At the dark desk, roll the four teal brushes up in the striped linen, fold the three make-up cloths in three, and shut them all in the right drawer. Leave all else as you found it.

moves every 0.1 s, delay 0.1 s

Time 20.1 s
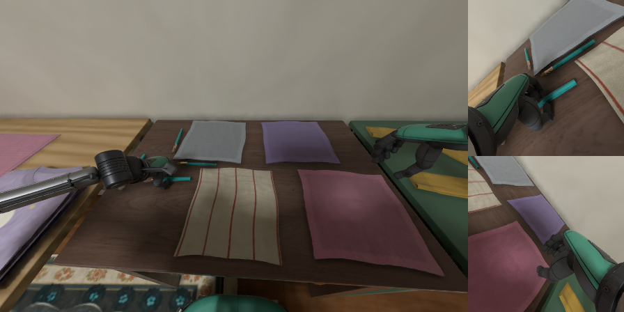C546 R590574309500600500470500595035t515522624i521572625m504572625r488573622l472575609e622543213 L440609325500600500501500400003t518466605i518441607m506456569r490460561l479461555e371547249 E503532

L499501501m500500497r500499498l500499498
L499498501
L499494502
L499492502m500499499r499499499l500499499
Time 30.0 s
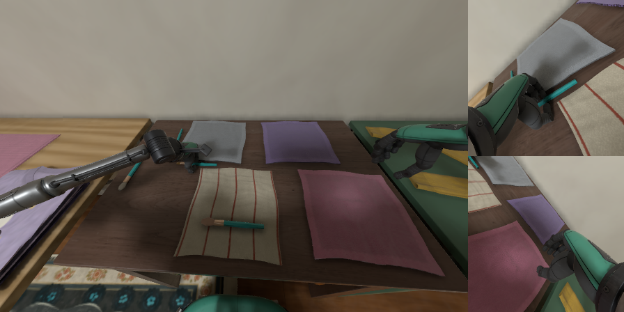C546 R590574309500600500470500595035t515522624i521572625m504572625r488573622l472575609e622543213 L460609342500600501493501400005t517467607i518439608m506457574r490460566l479461559e385560268 E503532

Lt500499500i500505500
Lt501502499i500501499
Lt501498498i501504498m500500499r500500499l500500499
Lt501496498i501505498m500500497r500500497l500500497
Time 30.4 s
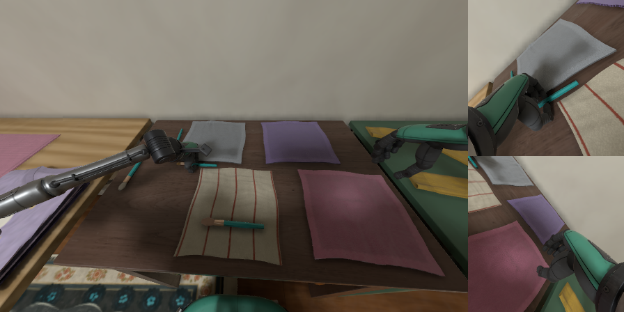C546 R590574309500600500470500595035t515522624i521572625m504572625r488573622l472575609e622543213 L460609342500600501493501400004t517468606i518442608m506457574r490460566l479461559e385560268 E503532

Ll501500497
Lm500500497r500500497
Lm500500497r500500497l501499498
Lm500500497l500500498
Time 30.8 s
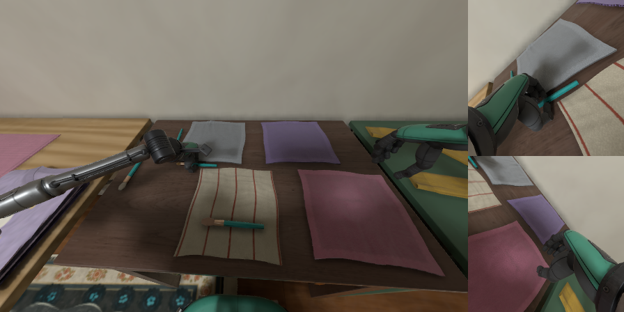C546 R590574309500600500470500595035t515522624i521572625m504572625r488573622l472575609e622543213 L460609342500600501493501400002t518466606i519443608m506457570r490460562l479461556e385560268 E503532

Li501505498m500500497r500500497l500500498
Lt500496499m500500497r500499497l500500498
hold
L499500501
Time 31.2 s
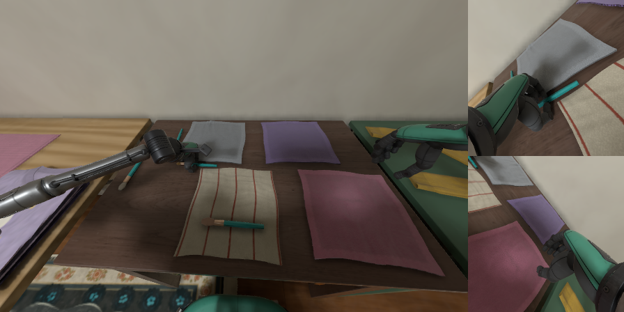C546 R590574309500600500470500595035t515522624i521572625m504572625r488573622l472575609e622543213 L460609342500600501493501400001t518466606i519443608m506456566r490460559l479460554e385560268 E503532

L499496500m500499498r500499499l500499499e504495508
L499493501
L499492501
L499492502
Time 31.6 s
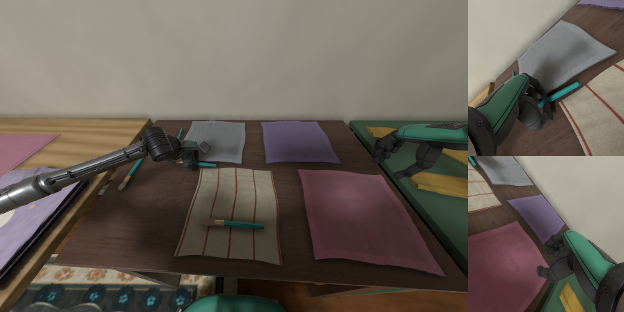C546 R590574309500600500470500595035t515522624i521572625m504572625r488573622l472575609e622543213 L460606341500600501493501400002t517466607i519444608m506456564r490459558l478459553e385558268 E503532

L499492502
L499492502
L500493501
L500497501
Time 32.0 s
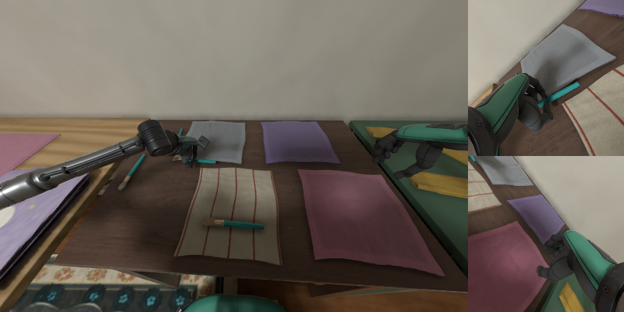C546 R590574309500600500470500595035t515522624i521572625m504572625r488573622l472575609e622543213 L460602341500600501493501400002t517466607i519444608m506455564r490459558l478459553e384557268 E503532

hold
hold
L503501497
L508499491
L514497484
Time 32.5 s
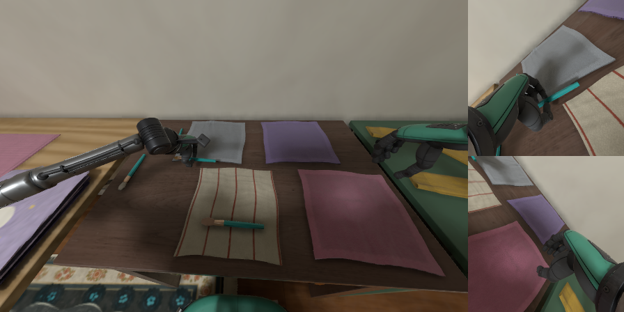C546 R590574309500600500470500595035t515522624i521572625m504572625r488573622l472575609e622543213 L461601341500600501493501400002t517466607i519444608m506455564r490459558l478459553e384556269 E503532

L517496479
L520496476
L521496474
L521498472499499500500
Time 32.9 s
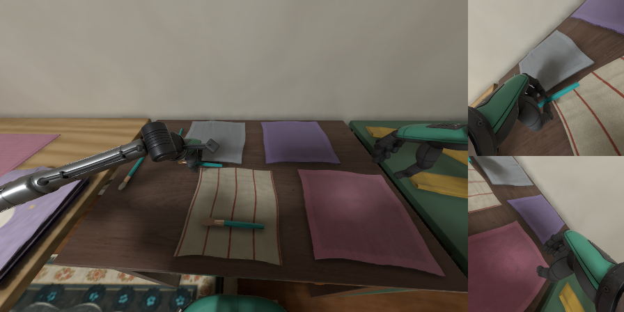C546 R590574309500600500470500595035t515522624i521572625m504572625r488573622l472575609e622543213 L468598332500600501493501400002t517466607i519444608m506455564r490459558l478459553e386557270 E503532

L521499471
L521501471e523507519
L521502470e525508520
L521503468e529511521
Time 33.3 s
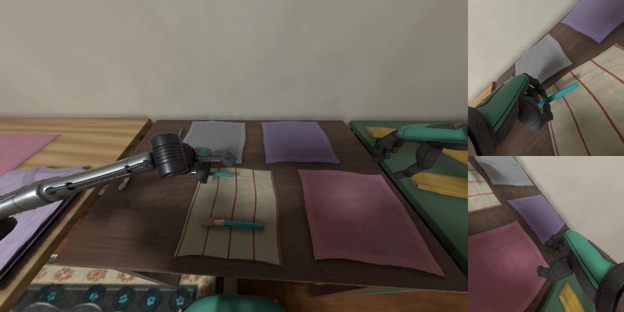C546 R590574309500600500470500595035t515522624i521572625m504572625r488573622l472575609e622543213 L477597320500600501494501400002t517466607i519444608m506455564r490459558l478459553e389560272 E503532

L521505467e533515522
L521505467e536515522
L520506467e539516522
L518506469
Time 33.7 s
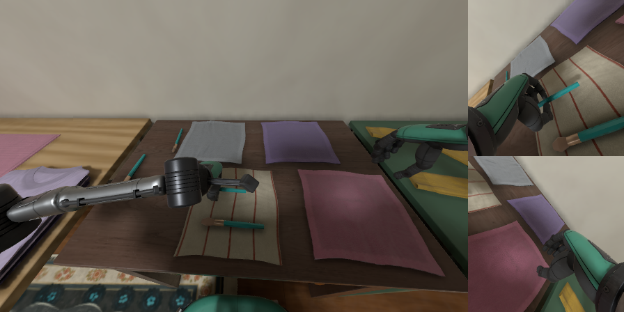C546 R590574309500600500470500595035t515522624i521572625m504572625r488573622l472575609e622543213 L486598307500600501494501400002t517466607i519444608m506455564r490459558l478459553e395563276 E503532

L516507473
L512509480
L508512486
L504515491
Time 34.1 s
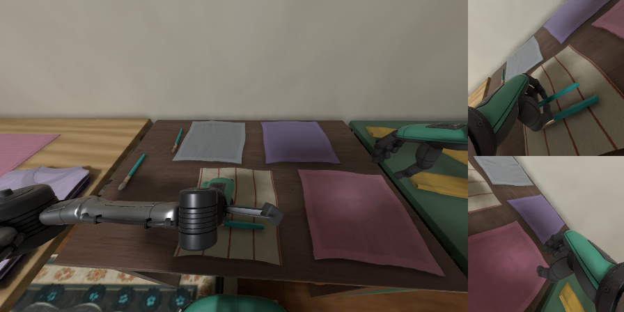C546 R590574309500600500470500595035t515522624i521572625m504572625r488573622l472575609e622543213 L493599295500600501494501400002t517466607i519444608m506455564r490459558l478459553e402568279 E503532

L501516495
L499512499
L499506501
hold
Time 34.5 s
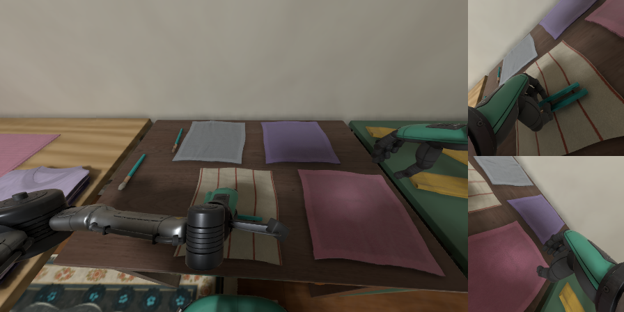C546 R590574309500600500470500595035t515522624i521572625m504572625r488573622l472575609e622543213 L494604292499600501494501400002t517466607i519444608m506455564r490459558l478459553e404571278 E503532

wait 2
Lt500498499i500502499
Lt500501500i500501500
Li500499500
Lt500502500i500498500
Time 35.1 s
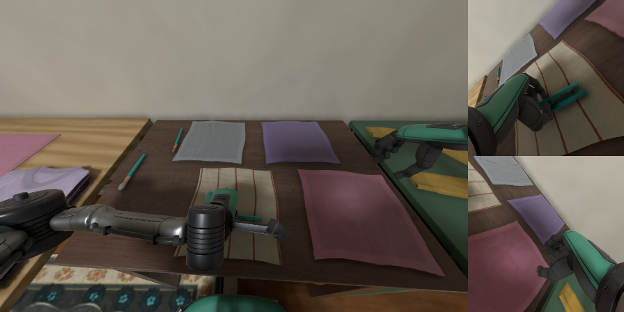C546 R590574309500600500470500595035t515522624i521572625m504572625r488573622l472575609e622543213 L494604292499600501494501400003t517466607i519443608m506455564r490459558l478459553e404571278 E503532

Lt500502500i500498500
Lt500503500i500497499
Lt500507500i499491499m500501504r500500502l500500502
Lt500505500m500500506r500501504
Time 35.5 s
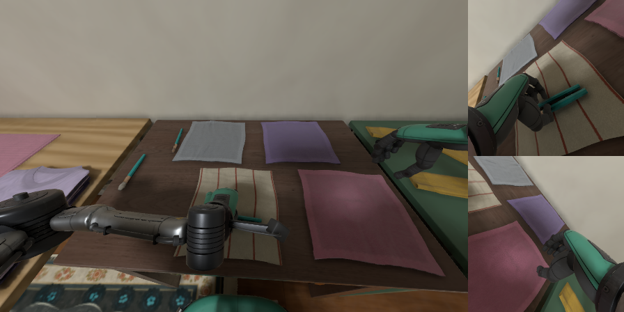C546 R590574309500600500470500595035t515522624i521572625m504572625r488573622l472575609e622543213 L494604292499600501494501400006t517469607i519441608m506455564r490459558l478459553e404571278 E503532

Lm500501507l501503503
Li499498500m500500506l501502503
Lr500500502l501501503
Lr500500502l500500502
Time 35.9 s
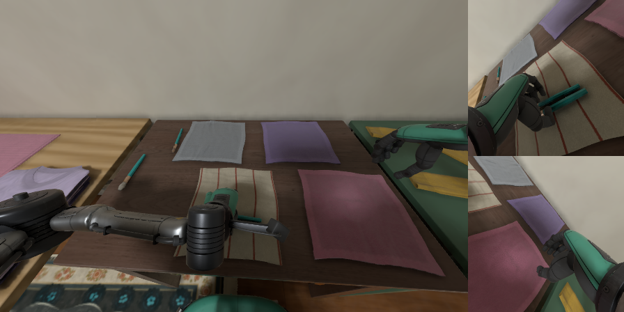C546 R590574309500600500470500595035t515522624i521572625m504572625r488573622l472575609e622543213 L494604292499600501494501400015t517474607i518433608m506457572r490460562l479461556e404571278 E503532

Lm500500501r500500502l500500502
Lr500500502
Lr500500502l500500502
L498501502t500498500i500502500r500500502
L497492503t500497499i500502499r500500501l500499500
L497483504t500498500i500502500l500499500e522497515
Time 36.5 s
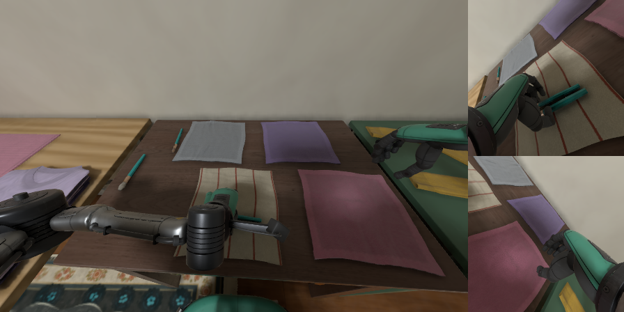C546 R590574309500600500470500595035t515522624i521572625m504572625r488573622l472575609e622543213 L494604292499600501494500400015t517474607i517433608m506457574r490460565l479461559e404571278 E503532

L496480506500502500500t500498499e520494516
L494484509500505500500t500500501e515493513
L490492513500509500500t500499499i500502499e505492508
L488498516501513501500t500501500i500501500
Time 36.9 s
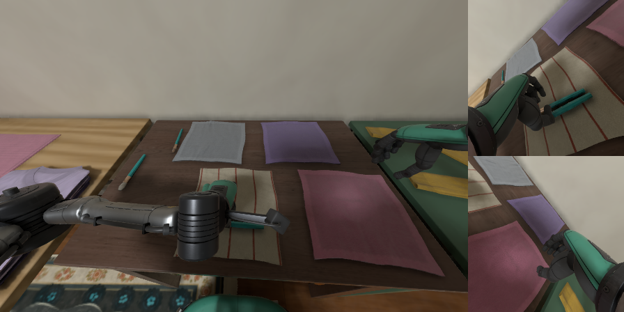C546 R590574309500600500470500595035t515522624i521572625m504572625r488573622l472575609e622543213 L493596294499600501491501400011t517471606i517434608m506457574r490460566l478461559e403567280 E503532

L485502519501515501500i500500501
L483502521501516501500i500499501
L479502523501516501500
L478502525502516501500
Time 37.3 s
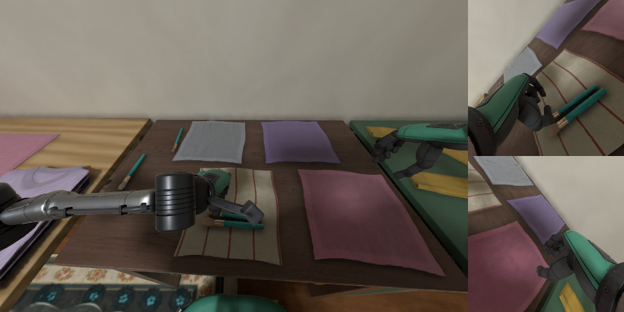C546 R590574308500600500470500595035t515522624i521572625m504572625r488573622l472575609e622543213 L488595300498600502472502404012t517472606i517435608m506457574r490460566l478460559e392561274 E503532

L476502528502515501500
L475502530501515501500
L473503531501516502500
L472503533501516502500
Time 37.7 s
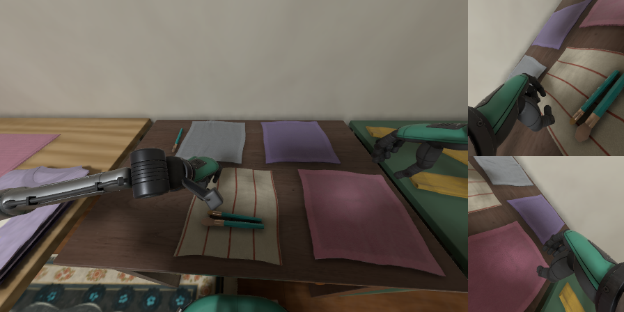C546 R590574309500600500470500595035t515522624i521572625m504572625r488573622l472575609e622543213 L479595311497600505452503412012t517472606i518434608m506456574r490460566l478460559e381554266 E503532

L471502534502516501500
L471502535502516501500
L471502536501516501500
L471502537501516502500e502493506
